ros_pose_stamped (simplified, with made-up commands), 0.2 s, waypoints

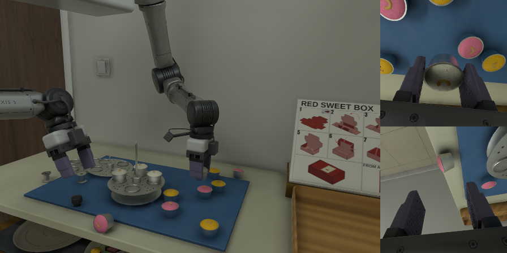R 81 -49 159, 40 8 -91, -19 98 0, 58. L 284 216 125, 0 0 -100, -20 98 0, 48. Base. Camera 676 -398 426, -56 80 -23, 81 58 4
right_pose: {position: {x: 0.0808, y: -0.0493, z: 0.1587}, orientation: {x: -0.095, y: 0.973, z: 0.023, w: 0.210}}
right_gripper: {position: 0.0578}
left_pose: {position: {x: 0.2843, y: 0.2157, z: 0.1246}, orientation: {x: -0.102, y: 0.995, z: 0.002, w: 0.002}}
left_gripper: {position: 0.0478}
base: {forward: 0.0000, left: 0.0000, turn_left: 0.000}

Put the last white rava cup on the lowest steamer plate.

right_pose: {position: {x: 0.0808, y: -0.0494, z: 0.1588}, orientation: {x: -0.095, y: 0.973, z: 0.022, w: 0.210}}
left_pose: {position: {x: 0.2458, y: 0.1845, z: 0.1376}, orientation: {x: -0.019, y: 1.000, z: -0.001, w: -0.001}}
left_gripper: {position: 0.0453}
base: {forward: 0.0003, left: 0.0001, turn_left: 0.000}
